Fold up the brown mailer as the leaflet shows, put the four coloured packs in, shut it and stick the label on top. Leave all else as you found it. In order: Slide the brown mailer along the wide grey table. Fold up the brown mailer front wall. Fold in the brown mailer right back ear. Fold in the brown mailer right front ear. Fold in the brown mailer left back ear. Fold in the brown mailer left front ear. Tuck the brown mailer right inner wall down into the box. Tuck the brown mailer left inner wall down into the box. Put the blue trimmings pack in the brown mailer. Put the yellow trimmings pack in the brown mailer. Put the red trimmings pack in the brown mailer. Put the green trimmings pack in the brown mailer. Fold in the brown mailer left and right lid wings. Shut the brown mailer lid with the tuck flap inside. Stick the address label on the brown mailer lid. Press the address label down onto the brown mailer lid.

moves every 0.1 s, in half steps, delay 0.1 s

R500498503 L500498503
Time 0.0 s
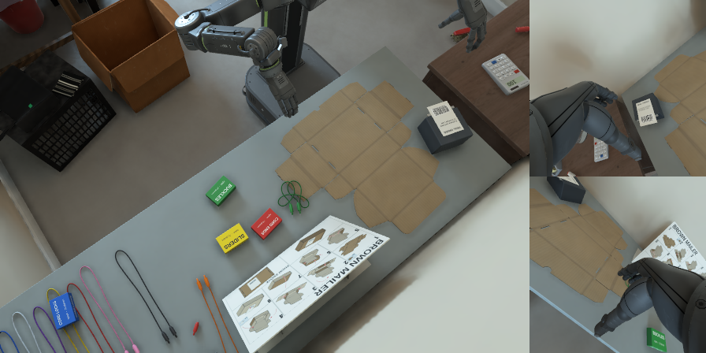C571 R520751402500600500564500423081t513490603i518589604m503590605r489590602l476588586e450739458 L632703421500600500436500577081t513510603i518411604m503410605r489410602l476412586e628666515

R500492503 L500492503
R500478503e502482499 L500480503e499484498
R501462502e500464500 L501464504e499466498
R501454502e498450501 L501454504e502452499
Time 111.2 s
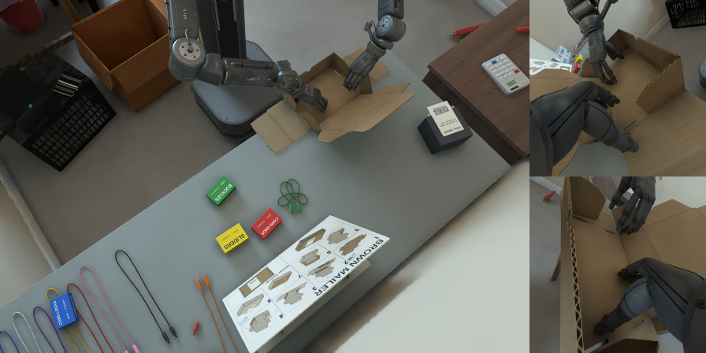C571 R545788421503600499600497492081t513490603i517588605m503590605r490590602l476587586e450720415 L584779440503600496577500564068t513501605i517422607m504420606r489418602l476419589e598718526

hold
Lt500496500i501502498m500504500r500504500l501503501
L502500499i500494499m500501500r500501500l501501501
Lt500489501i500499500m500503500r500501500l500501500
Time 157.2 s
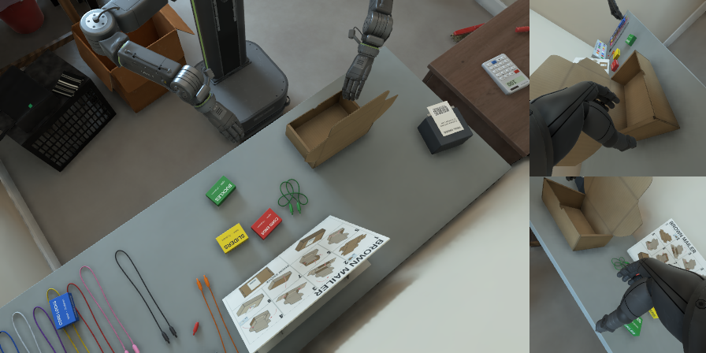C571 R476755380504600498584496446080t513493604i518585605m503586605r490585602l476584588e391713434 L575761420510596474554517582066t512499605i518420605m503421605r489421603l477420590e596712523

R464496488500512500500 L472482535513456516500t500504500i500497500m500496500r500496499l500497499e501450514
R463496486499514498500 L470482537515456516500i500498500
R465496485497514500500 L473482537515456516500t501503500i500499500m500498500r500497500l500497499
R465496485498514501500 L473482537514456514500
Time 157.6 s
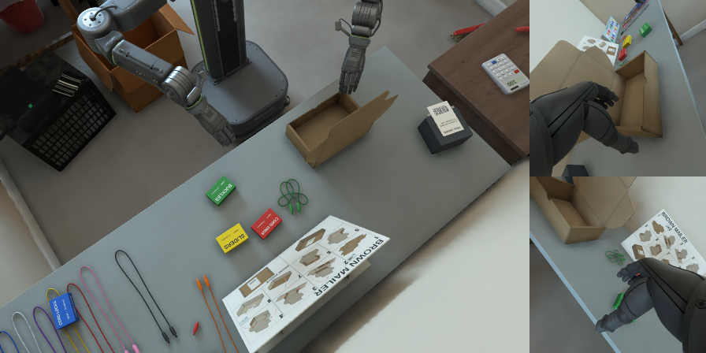C571 R471755378504600498580495440080t513493604i518585605m503586605r490585602l476584588e389714436 L571759425508598482534514593075t512504604i518416605m503417605r489417602l477418589e597706525

R465496485498514501500 L473482537514456514500t500502500i500499500m500498500r500498500l500498499
R464496488500514500500 L473484537513454516500t500501500i500499500
R470496491 L478486530510462512500
R481498495500506500500 L485490520
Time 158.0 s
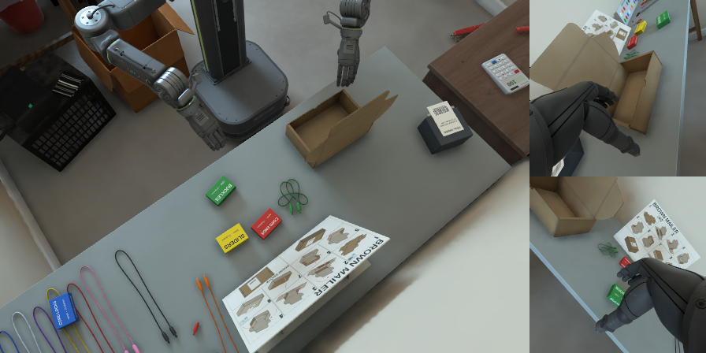C571 R465755374504600497575495434080t513493604i518585605m503586605r490585602l476584588e387715438 L566756431503600492507508599079t513507604i518415605m503415605r489414602l477416588e596701526

L495494509
hold
hold
hold
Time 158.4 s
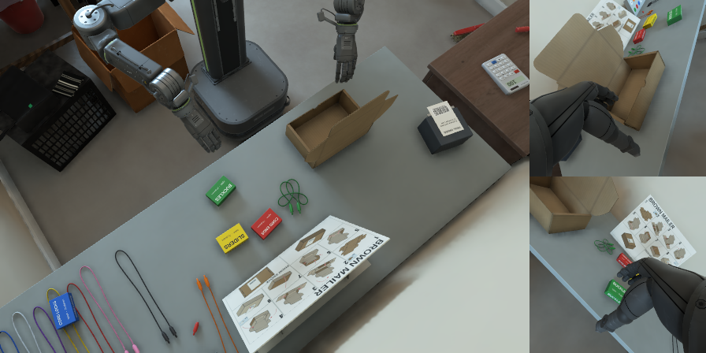C571 R462755373504600497573495432080t513493604i518585605m503586605r490585602l476584588e386715439 L564755433500600494497506600079t513507604i518415605m503415605r489414602l477415587e596700526

hold
hold
R501496504 L499498506
hold
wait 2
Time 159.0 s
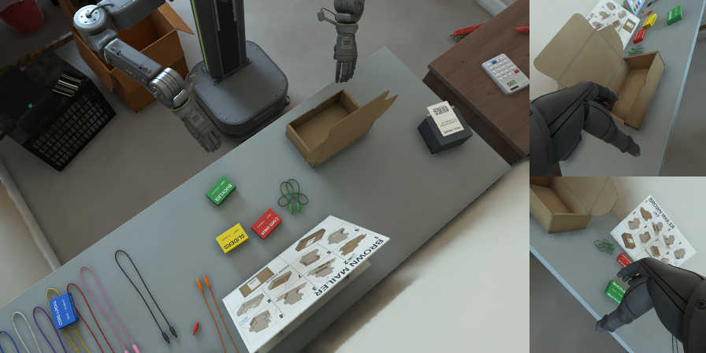C571 R462755374503600497573495432080t513493604i518585605m503586605r490585602l476584588e386715439 L564755434500600494497506600079t513507604i518415605m503415605r489414602l477415587e596700527

hold
B500498500
B501494500
B503487500
B505480500
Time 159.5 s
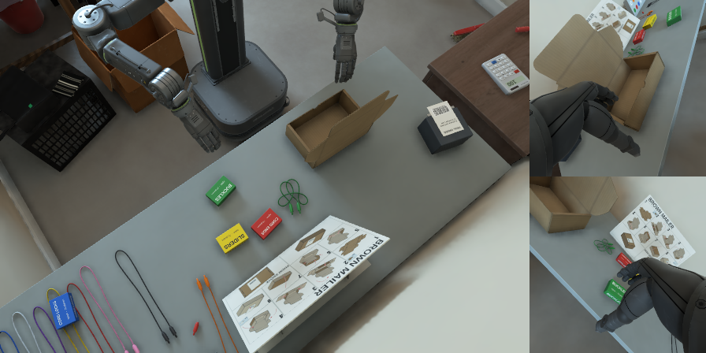C571 R461754373503600496573495432080t513493604i518585605m503586605r490585602l476584588e385715438 L563755433500600494497506600079t513507604i518415605m503415605r489414602l477415587e596700526

B507472500
B508466500
B509460500
B510455500
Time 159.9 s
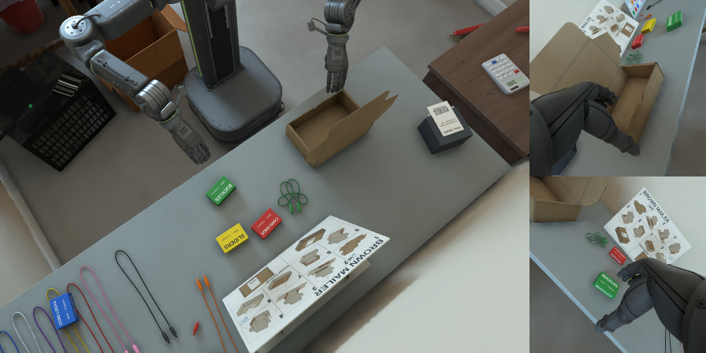C571 R453755362503600497573495432080t513493604i518585605m503586605r490585602l476584588e378715429 L555755422500600494497506600079t513507604i518415605m503415605r489414602l477415587e588700517

B511450500
B512446501
B514442501
B515438500
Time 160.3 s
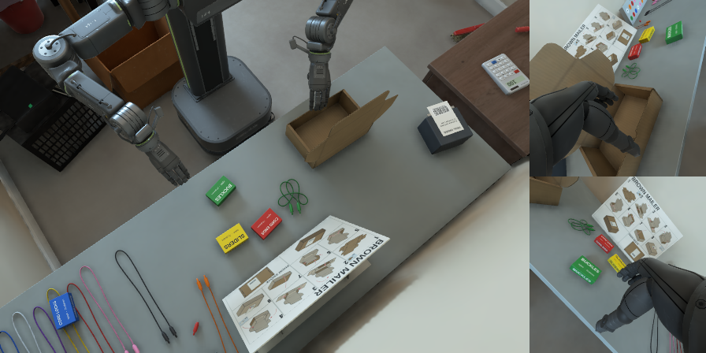C571 R436754343503600497573495432080t513493604i518585605m503586605r490585602l476584588e360715407 L538755403500600494497506600079t513507604i518415605m503415605r489414602l477415587e570700496

B515436500
B515434500
B515433500
B515433500
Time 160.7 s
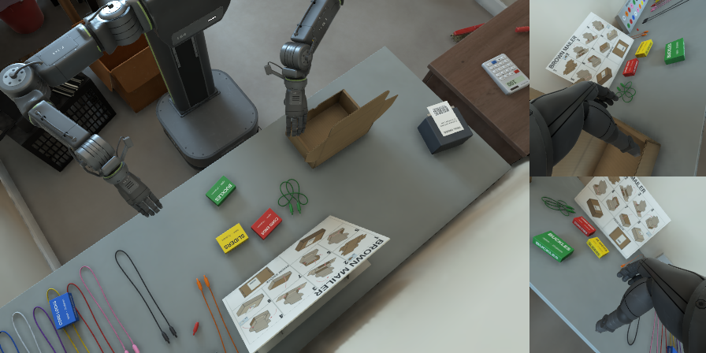C571 R420755323503600497573495432080t513493604i518585605m503586605r490585602l476584588e346715391 L521755383500600494497506600079t513507604i518415605m503415605r489414602l477415587e556700479

B515434500
B515435500
B514437501
B513440501
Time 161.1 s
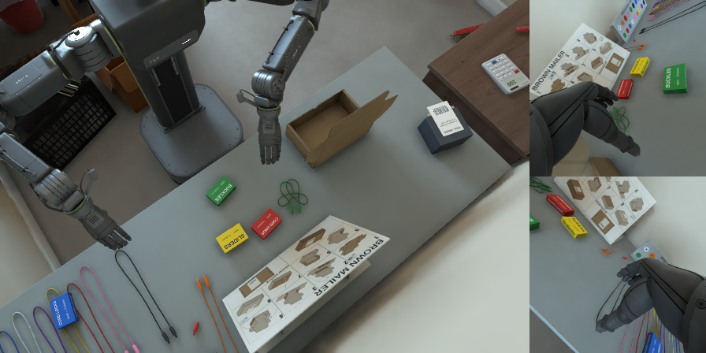C571 R399755298504600497573495432080t513493604i518585605m503586605r490585602l476584588e323715363 L500755358500600495497505600079t513507604i518415605m503415605r489414602l477415587e533700452

B513444500
B512448500
B511452500
B510457500
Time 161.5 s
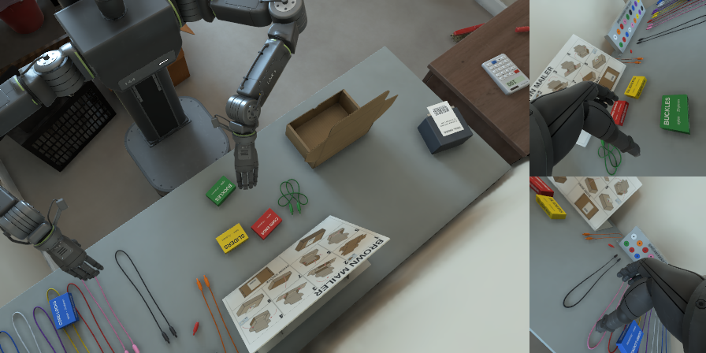C571 R384755280504600497573495432080t513493604i518585605m503586605r490585602l476584588e307715345 L485755341500600495497506600079t513507604i518415605m503415605r489414602l477415587e517700434

B509463500
B507470500
B505476500
B504483500
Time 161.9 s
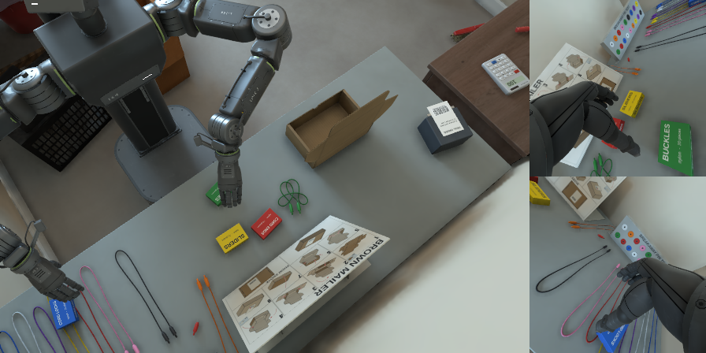C571 R374755269504600497573495432080t513493604i518585605m503586605r490585602l476584588e298715334 L476755330500600495497505600079t513507604i518415605m503415605r489414602l477415587e508700423

B502490500
hold
hold
R488512489500510500500m500499500 L504514479500484500500
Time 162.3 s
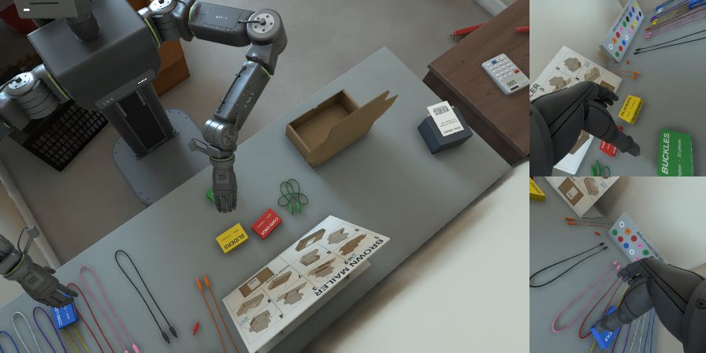C571 R373754268504600497573495432080t513493604i518585605m503586605r490585602l476584588e297715333 L474755328500600494497506600079t513507604i518415605m503415605r489414602l477415587e507700421

R476530470500522500500t500499500i500501500m500501500r500501500l500502499 L505532452500470500500i500499500
R465546456500530500500t500494498i500506498m500507499r500507499l501504498 L506546431500458500500
R464550455500532500500t500499500i500501500m500501500r500501500l500502499 L507550425500454500500
R463546458498532501500t500495498i500504498m500505499r500505499l500503498 L508550427499454498500
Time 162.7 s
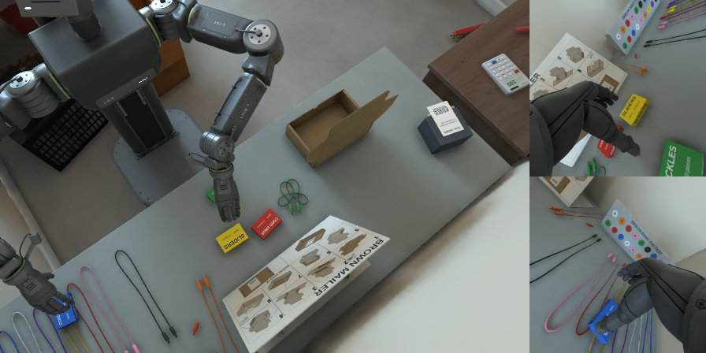C571 R369760263503600497564495424081t513490603i518588604m503589605r490589602l477586587e297716332 L475760320501600495481505598080t513507604i518414605m503415605r489414602l477415587e504702414

R465544459497532500500t500496498i500504498m500504499r500505498l500503498 L508548430499452498500t500501500m500499500r500499500
R466544458497532500500t500490495i500510494m500511495r500510495l500508495 L509548428497452500500e440530420
R466544458498530501500t499490495i500510494m500510494r500509495l499511491 L507546433497454500500e436534421
R475530472498522501500r500507496 L505534452499468498500
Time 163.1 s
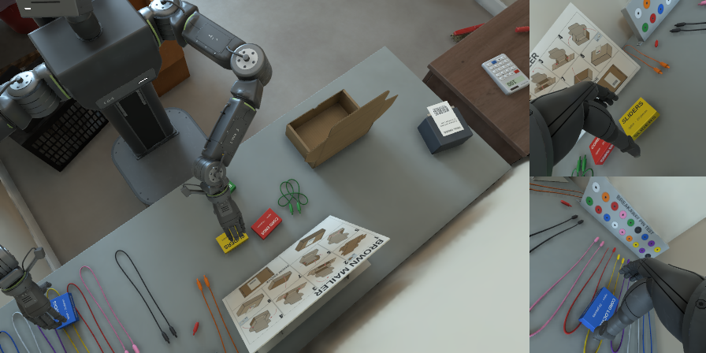C571 R363768255503600496549495413081t513484600i518595601m503596602r490596598l477590584e298716331 L477769308502600496455505589081t513508604i518414605m503414605r489413602l477415587e496707401

R487514487t500496498i500504498
Rl500503497
Rl500503497 L501498502
hold
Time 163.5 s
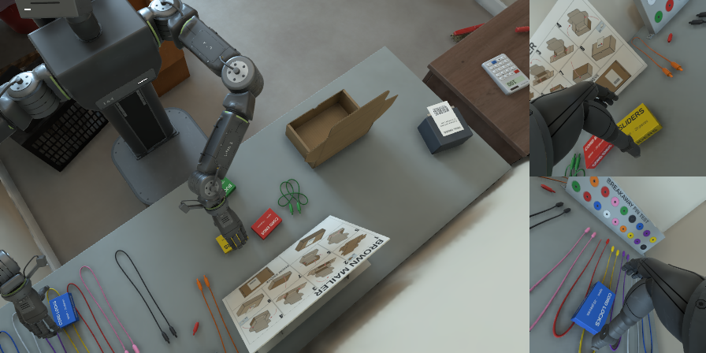C571 R361771252502600495543495410081t512478597i518601597m503601598r490601596l477595580e299716330 L478772303503600496446505584081t513508604i518414605m503414605r489413602l477415587e490710394

hold
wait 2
L501498502
hold
hold
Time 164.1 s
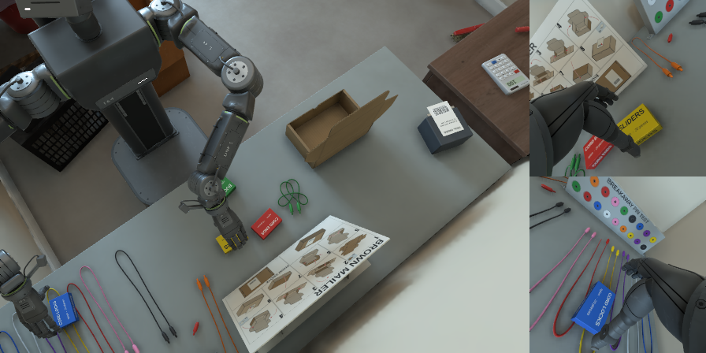C571 R361771252502600495543495410081t512478597i518601597m503601598r490601596l477596580e299716330 L478772303503600496446505584081t513508604i518414605m503414605r489413602l477415587e490710394

hold
R501532502t500501501i500498501m500499501r500499501l499501499 L506532501498498501500t500499500i500502500m500501500r500502500l500501500
R503564503t500503502i500496503m500497502r500497502l499499501 L510564497t500497501i500503501r500504500l500502501
R503582503i500497501m500499500r500496502 L510584497500498500500t500492502i500505501m500502500r500504500
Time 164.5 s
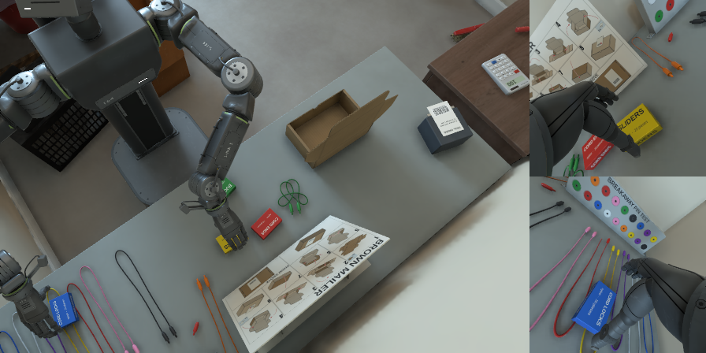C571 R361774252502600495543495410081t512478598i518600598m503601599r490601596l477595580e299717330 L478774302503600496445505584080t513507604i518415605m503414605r489414602l477416588e490711393

R501576502t500507503i500495502m500498501 L507578499t500497500i500502500m500503500l499498499
R500550503t500502501i500498501m500501500 L503552503t500499500m500501500l500501500
R500524503t500504501i500497502m500499501 Lt500495501i500502500m500503500l500501501
Rt500507502i500495502m500497501 Lt500501500i500499500m500501500l500499500
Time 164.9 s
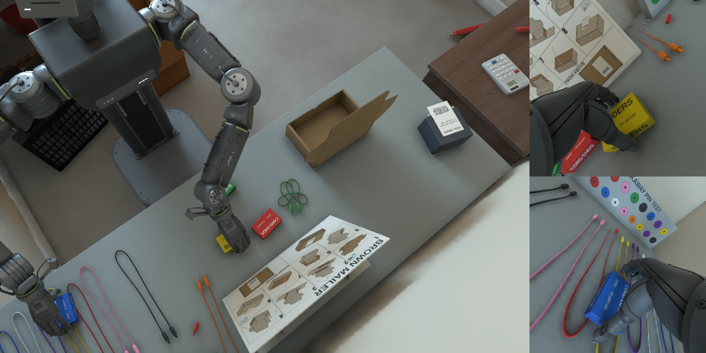C571 R361785252502600495543495410081t512483600i518596600m503599600r490597598l476594581e302718328 L479786302503600496445505583073t513503605i518418606m503417605r489417602l477416588e489719392

R501500504t500498499i500499501m500498502r500499501l500497502 L500500503t500496500i500502500m500502500r500504500l500502501
Rt500500501i500500501m500496503r500497502 Lt500504499i500500499m500502500r500503500l500497498
Rt500498500i500501500m500501500r500497502 Lt500500499i500503500m500504500r500503500l500501500
Rt500507502i500496501m500498500 Lt500501499i500499500m500501500l500503502
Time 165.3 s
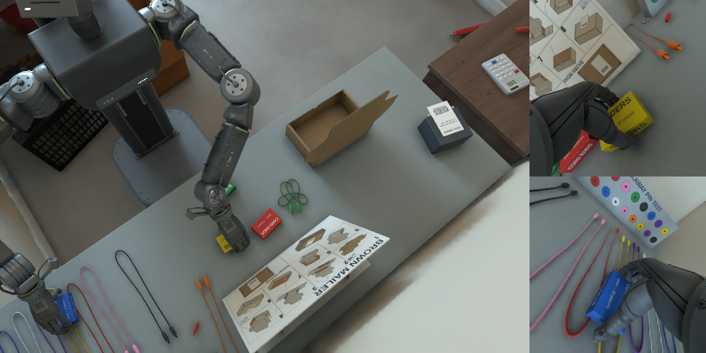C571 R361786252502600495543495410081t512484601i518594602m503596602r490596599l477589585e302718327 L479787302503600496445505583069t513501605i518420605m503419605r489420602l477416588e488720392

Rt500501500i500499500m500498501l499504497 Lt500496500i500502500m500501500
Rm500497502 Lt500500499i500501500m500501500l500495497
Lt500498500i500501500l500497499
Rl500502498 Lt500492500i500503500m500503500l500502501
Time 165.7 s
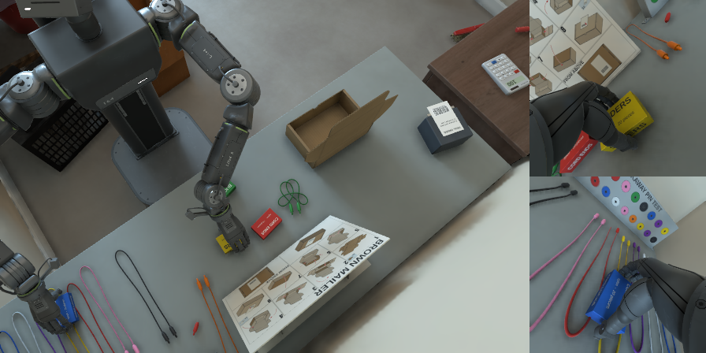C571 R361786252502600495543495410081t512486601i518592602m503594603r490594600l477590584e302718327 L479787302503600496445505583066t513500605i518421606m503421605r489421602l477416588e488720392

Rt501501501i500498501m500497501r500497501l500498501 Lt500498500i500502500r500503500l500498499
Rt501502501i500499500m500499500r500496502 Lt500499500i500501500m500501500l500501500
Rt500507502i500497501m500498500 Lt500495500i500503500m500503500r500503500l500504502
Rt500502501i500500501m500501500 Lt500499500i500499500m500501500l500503502
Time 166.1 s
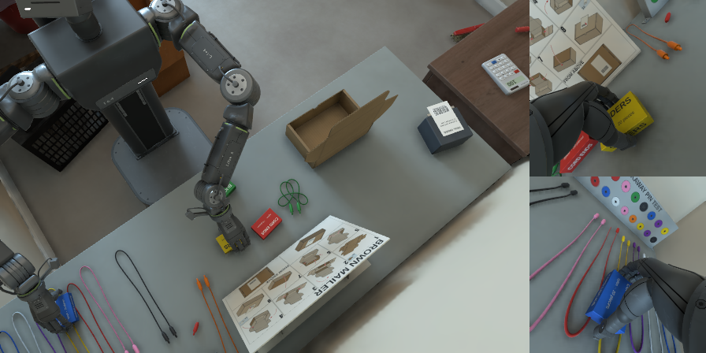C571 R361786252502600495543495410081t513488602i518591603m503592604r490591601l477586587e302718327 L479787302503600496445505583059t513495605i518424606m503424605r489424602l477417588e488720392

Rt500505501i500499500m500499500 Lt500494500i500503500m500502500l500506503
Rt500509502i500495501m500497501 L500498503t500503500i500501500
Rt500499500i500499500m500500501 Li500501500
Rt500502500i500498501m500499500r500496500l499500500
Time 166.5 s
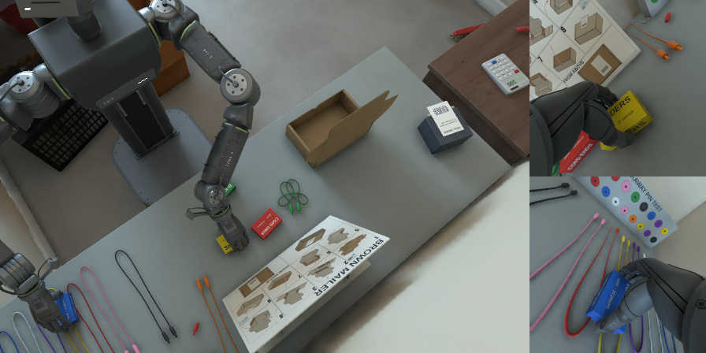C571 R361786252502600495543495410081t513493604i518589603m503590604r490590602l477586587e302718327 L479787302503600496445505583056t513494605i517425606m503425605r489424602l477423591e488720392

Rt500507501i500495502m500498500 Lt500499500i500502500m500503500r500503500l500502501
Rt500512502i500493502m500497500r500498500 Lt500499500i500501500m500501500r500504500l500503501
Ri500492502m500495501r500497501 Lt500493500i500503500m500502500r500503500
Rt500511503i500491503m500494501l500497501 Lt500498500m500502500l500502500
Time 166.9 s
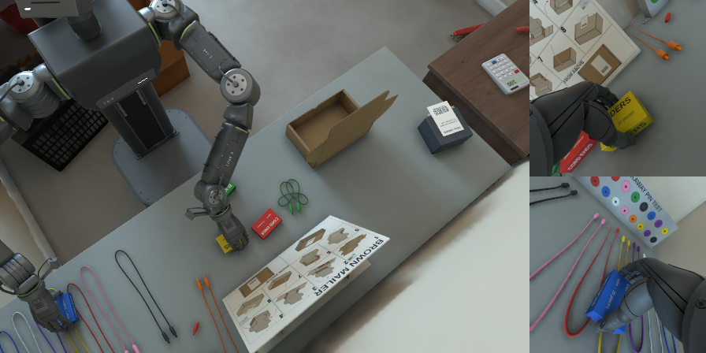C571 R361786252502600495543495410081t513494604i518588604m503589604r490588602l477584588e302718327 L479787302503600496445505583055t513494605i517427606m503427605r489428602l477425592e488720392

Rt500507502i500493502m500495501r500497501 Lt500496500r500504500l500504500
Rt500506502i500494502m500497501r500498500 Lt500491500i500505500m500503500l500504500
Rt500508502 Lt500486499i500507500m500504500r500502500
Rt500515503i500492502 Lr500502500
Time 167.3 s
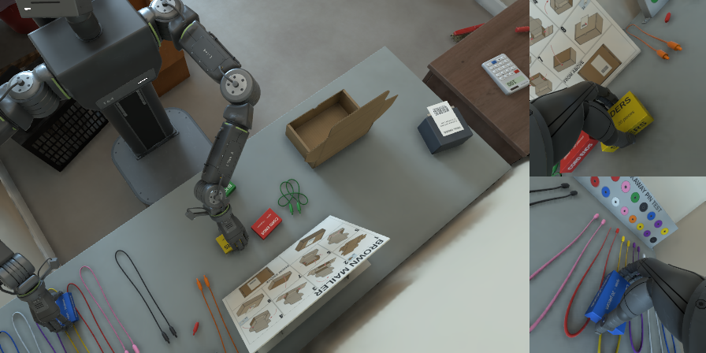C571 R361786252502600495543495410081t513492604i518587605m503587605r490587602l477578590e302718327 L479787302503600496445505583052t513492605i517428606m503428605r489429602l477430592e488720392

Rt500519503i500490502m500496500r500497501 Lt500485498i500508499m500505499l500502500
Lm500506499
Rr500496501 Ll500502500
Rt500517503m500495501r500497501
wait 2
R500460516 L497454515e513466510
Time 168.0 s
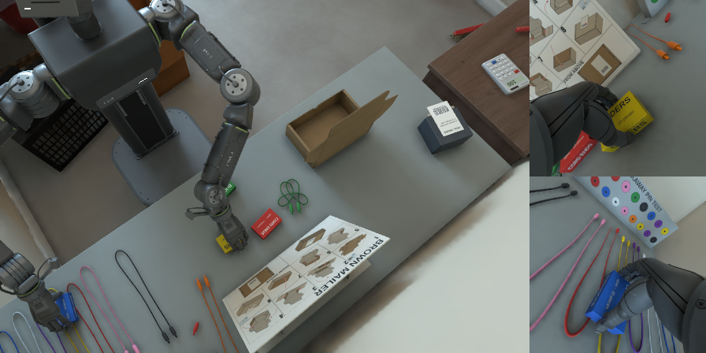C571 R361786252502600495543495410081t513493604i518587604m503587605r490587602l477578590e302718327 L479787302503600496445505583050t513492605i517429605m503429605r489429602l477432592e488720392

R500418528e489494512 L492410532e524436524
R503384542 L490376549e534420536
R515380550499498498500 L490374557500502500500e535420546
R544404555500490500500 L495406548500516500500
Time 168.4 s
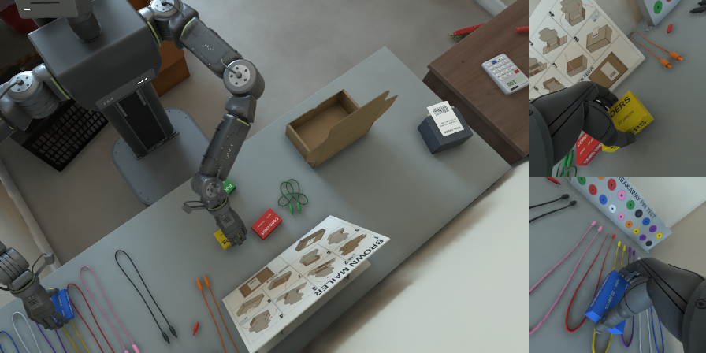C571 R361776255502600495542495410081t513493604i518587604m503587605r490587602l477579590e298717331 L478776305503600495445506583050t513492605i517429605m503429605r489429602l477432592e492712395

R576434557500482500500 L498442535500532500500
R602460557500476500500 L502472524501544502500
R615476556500474500500e538484464 L502484522501548502500
R619482558502474499500e547480457 L502486524500550500500
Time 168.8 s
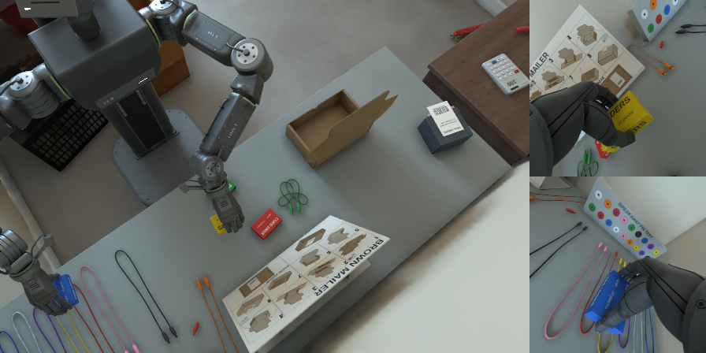C571 R371763264502600495550494413081t513493604i518587604m503587605r490587602l477579590e298716331 L477763312503600495457506590050t513492605i517429605m503429605r489429602l477432592e497704403

R619484558502474499500e553478455 L501488527500550500500e519496523
R619486558500474500500e559480452 L500490528500550500500t499485498m500505499e523506535
R619486558500474500500e566480452 L501490527498550501500e522506536
R618486557500474500500 L503490529498548501500e522510536
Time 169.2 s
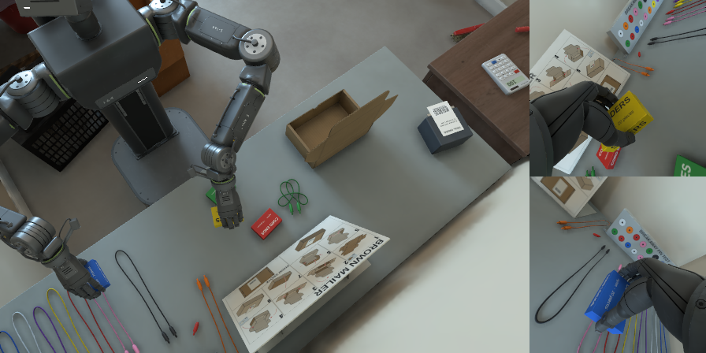C571 R394760275503600496564495423081t513493604i518587604m503587605r490587602l477580590e309712322 L477762316501600495489505599050t513492605i517429605m503429605r489429602l477432592e503704411

R619484558500474500500t499517503 L503488529498548501500
R618484557500472500500 L503490529500550500500
R612486553502474499500 L501490527500550500500
R580490538500482497500 L504492527500550500500
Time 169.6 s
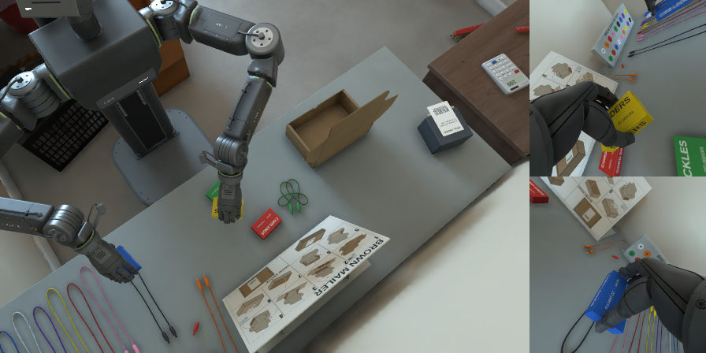C571 R414758284503600496575495434081t513493604i518587604m503587605r490587602l477580590e322709315 L477760320499600494518506598050t513492604i517429605m503429605r489429602l477432592e506706417

R542494523 L503490529500550500500
L503490529500550500500
R501498504 L500490528500550500500
L501490527500550500500
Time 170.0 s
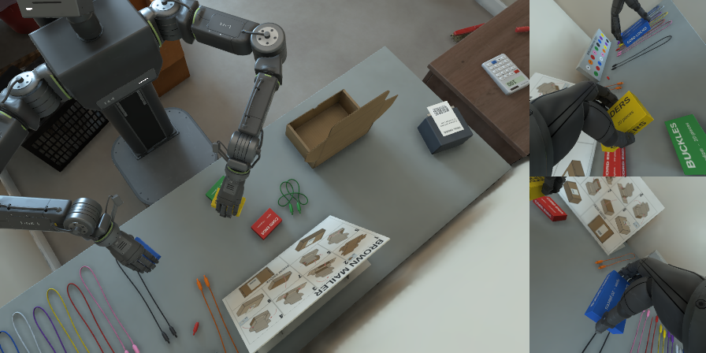C571 R421757288504600497578495438081t513493604i518587604m503587605r490587602l477580590e326709314 L478759324498600495542506591050t513492604i517429605m503429605r489429602l477432592e507710419

L503492526500550500500
L503492526500550500500e498518494
L503492526500548500500e497512493
L499492518500534500500
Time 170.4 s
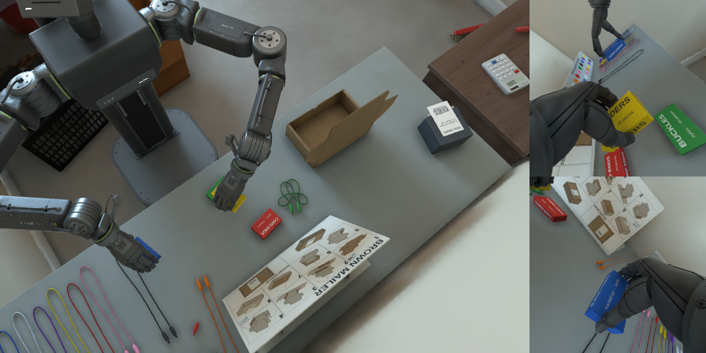C571 R421757288504600497579495438081t513493604i518587604m503587605r490587602l477580590e326709314 L478758328496600496566505575050t513492604i517429605m503429605r489429602l477432592e508714420

hold
hold
L500498503
hold
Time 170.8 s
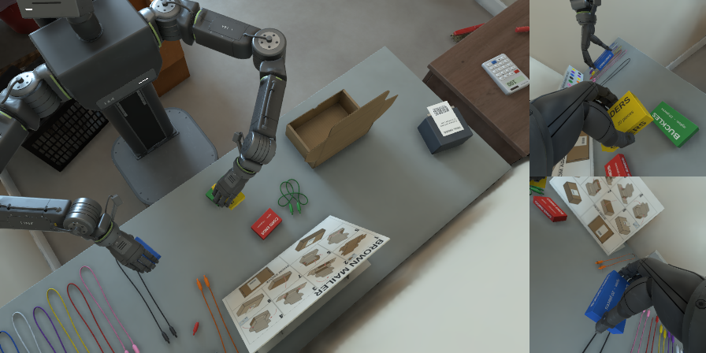C571 R421757288504600497578495438081t513493604i518587604m503587605r490587602l477580590e326709314 L478757331496600497576505564050t513492604i517429605m503429605r489429602l477432592e507715419

hold
hold
hold
R498498501
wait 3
B500501500
B500507499
B499516499
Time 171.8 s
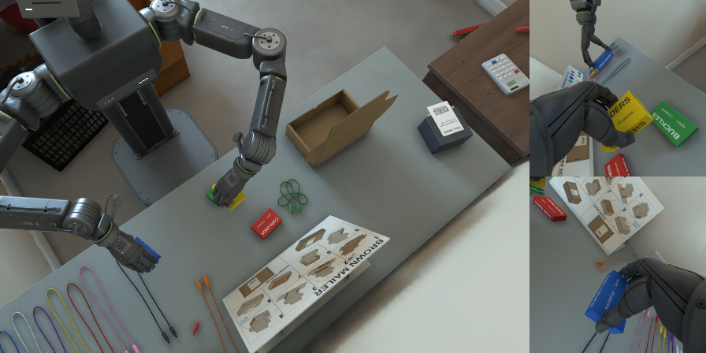C571 R421757288504600497578494438081t513493604i518587604m503587605r490587602l477580590e326709314 L478757331496600497576505564050t513492604i517429605m503429605r489429602l477432592e508714419

B498526498
B497534498
B497542498
R500498503m500496500r501496501 B496548497
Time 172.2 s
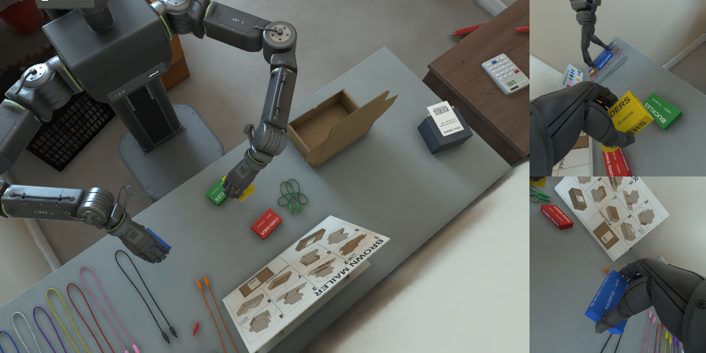C571 R431757298504600497578494438081t513493604i518587604m503587605r490587602l477580590e337709324 L489757340496600497577505564050t513492604i517429605m503429605r489429602l477432592e519715428

B496554496
B496559496
B496564496
B495567496
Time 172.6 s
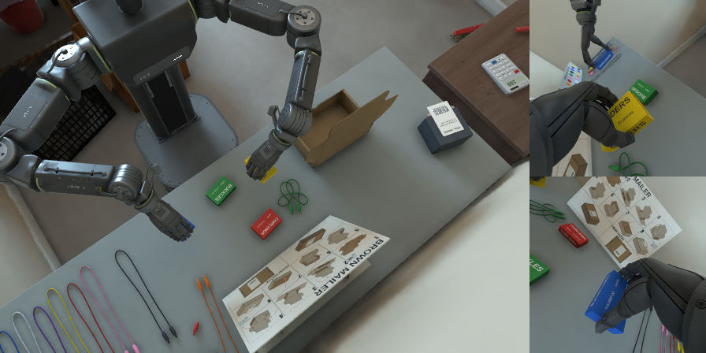C571 R446757311504600497577494437081t513493604i518587604m503587605r490587602l477580590e349709336 L504757353496600497577505563050t513492604i517429605m503429605r489429602l477432592e532714439

B495570496
B495571496
B495570495
B495569495
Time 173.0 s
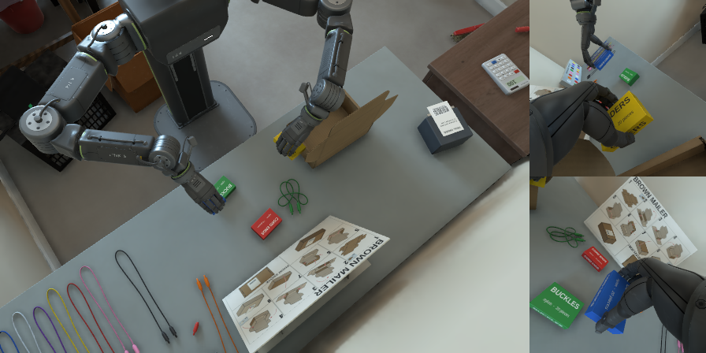C571 R468757330504600496577494436081t513493604i518587604m503587605r490587602l477580590e370709356 L526757371496600497578505562050t513492604i517429605m503429605r489429602l477432592e555714456

B495567496
B495563496
B496559497
B496554497
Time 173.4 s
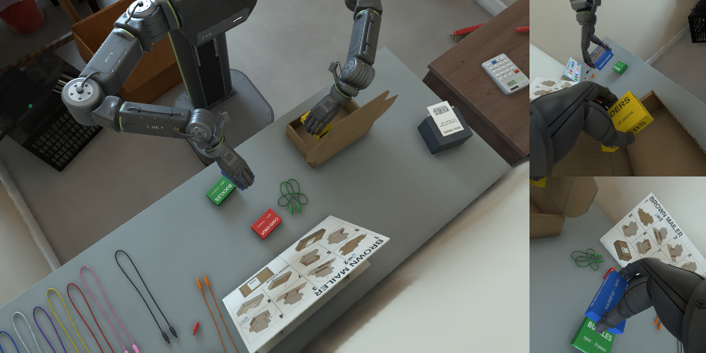C571 R490757350504600496576495435081t513493604i518587604m503587605r490587602l477580590e396709380 L549757390496600497579506561050t513492604i517429605m503429605r489429602l477432592e582714477

B496548497
B497540497
L496498501 B498533498
B498524499
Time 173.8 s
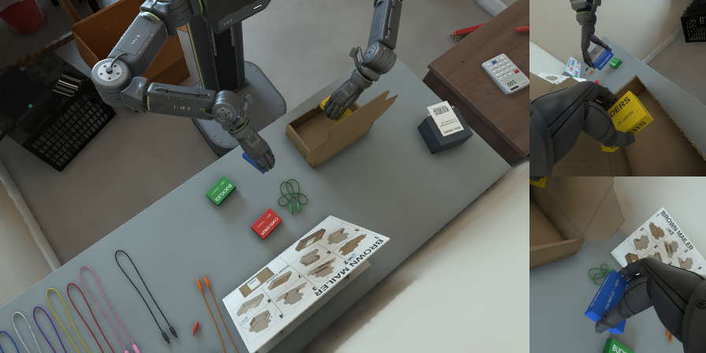C571 R502757360504600496575495434081t513493604i518587604m503587605r490587602l477580590e407709389 L562757400495600496580506560050t513492604i517429605m503429605r489429602l477432592e594715485

B499516499
B500507499
hold
hold
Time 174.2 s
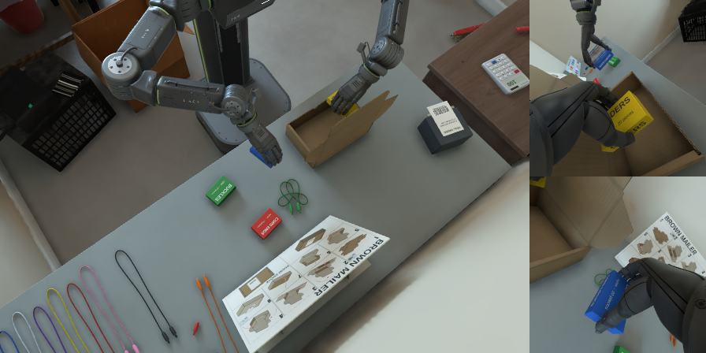C571 R507757363504600496575495434081t513493604i518587604m503587605r490587602l477580590e412709394 L566757403495600497580506560050t513492604i517429605m503429605r489429602l477432592e600715489

hold
hold
hold
L506544498
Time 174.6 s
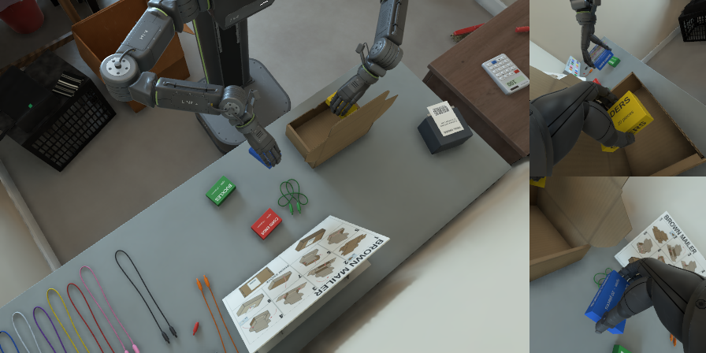C571 R506757363504600496575495434081t513493604i518587604m503587605r490587602l477580590e412709394 L565757403496600497580505560050t513492604i517429605m503429605r489429602l477432592e599715489

L509588492500498500500
L509626492
L506634498e490564490
Rt501517503i499491502r500496501 L501614502e488554489
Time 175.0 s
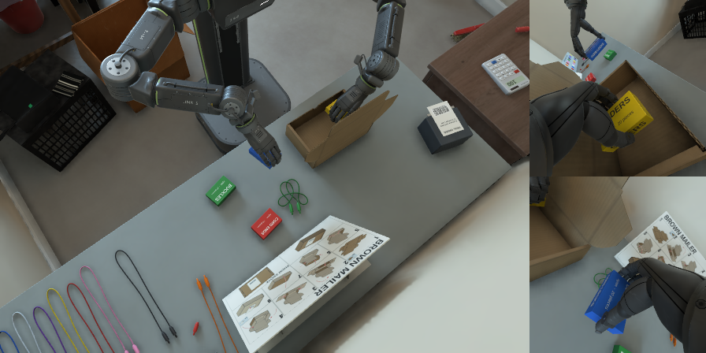C571 R506757363504600496575495434081t513493604i518587604m503587605r490587602l477580590e412709394 L567774401495600497579505561050t513492604i517429605m503429605r489429602l477432592e598724488

L500584503e491538495
L498548504
hold
hold
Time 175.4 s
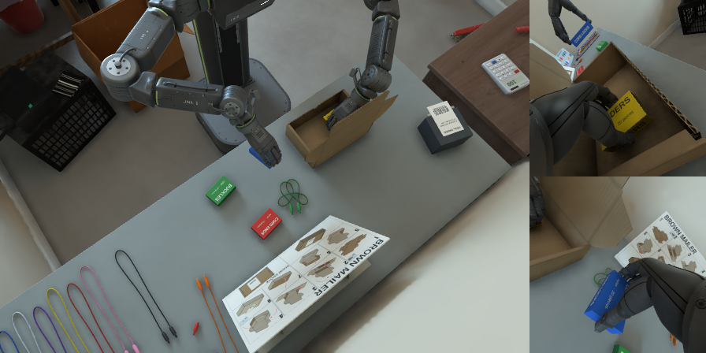C571 R506757363504600496575495434081t514493604i517587604m503587605r490587602l477580590e412709394 L567786401496600497579505561050t513492604i517429605m503429605r489429602l477432592e597729487

Rt498517502
hold
hold
hold
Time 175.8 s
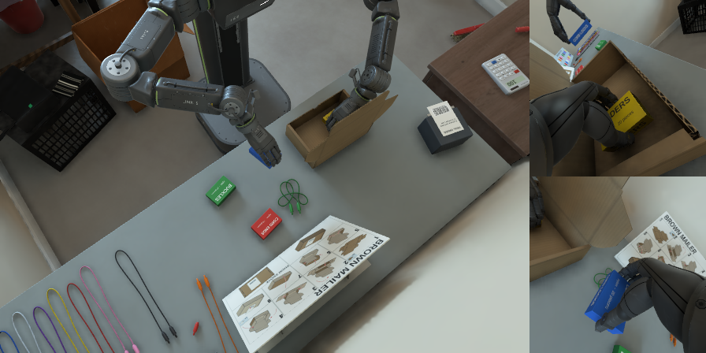C571 R506757363504600496575495434081t513494604i517587604m503587605r490587602l477580590e412709394 L567786401496600497579505561050t513492604i517429605m503429605r489429602l477432592e597729487

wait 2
Lt500489499i500506500m501503499r501502500
Lt500496500i500502500m500501500r500501500
Lt500501500i500499500m500499500r500499500l500499500
Lt500501500i500499500r500498500l500498500
Lt500501500i500498500m500498500r500497500l500497500
Lt500502500i500497500m500497500r500497500
Lt500503500i500496500m500496500r500497500
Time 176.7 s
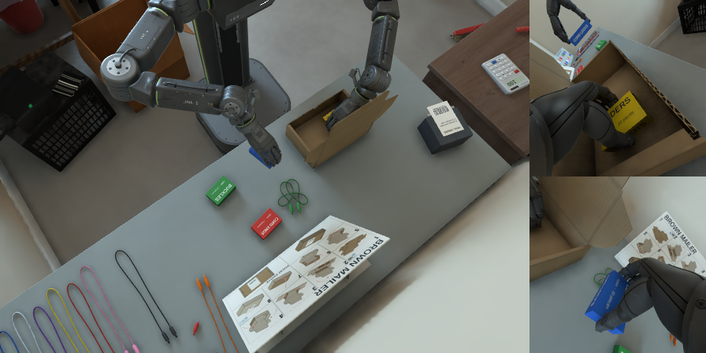C571 R506757363504600496575495434081t513494604i517587604m503587605r490587602l477580590e412709394 L567786401496600497579505561055t513494604i518426605m503427605r489426602l477429592e597729487

Lt500503500i500498500m500498500l500496500
Lt500503500i500498500m500498500r500498500l500494499
Lt500504500i500497500m500497500r500496500l500492498
hold
